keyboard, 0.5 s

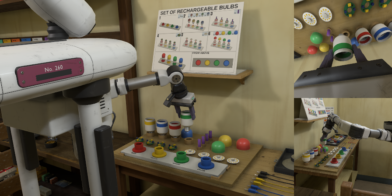R 155 407 1300, 23 91 33, -81 0 58, 57. Base. Camera 1378, -2 23 97, 100 6 0

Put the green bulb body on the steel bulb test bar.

> a31 f3 s108 x3
